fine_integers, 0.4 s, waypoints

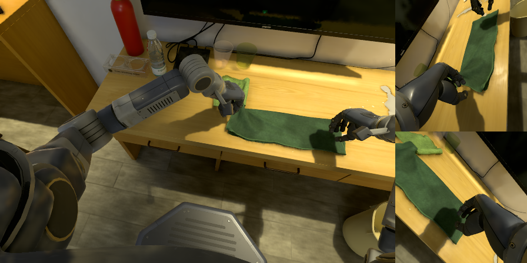R 483 -353 560, 1 0 -100, 96 27 1, 15, tips 15 33 124, 21 63 125, 4 64 125, -12 62 122, -28 63 109. L 500 -12 562, 0 0 -100, -64 77 1, 16, tips 15 -30 124, 21 -61 126, 4 -62 125, -13 -62 122, -28 -64 110. Camera 98 12 1104, 49 10 -87, 20 -98 0
48298,-35304,56048,18940,25007,58,1538,1489,3282,12385,2109,6276,12520,422,6364,12493,-1248,6169,12163,-2765,6335,10942,50024,-1206,56209,10658,-29531,-72,1632,1524,-3045,12429,2107,-6110,12570,429,-6245,12518,-1252,-6172,12188,-2791,-6362,10961

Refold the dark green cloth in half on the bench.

47362,-38221,52578,19037,24938,24,81,1658,4548,12029,2076,5596,12326,422,5990,12437,-1250,6162,12165,-2757,6369,10943,48474,-4162,52719,10707,-29512,50,458,1551,-4045,12236,2108,-5521,12398,428,-6014,12509,-1254,-6152,12189,-2786,-6348,10963
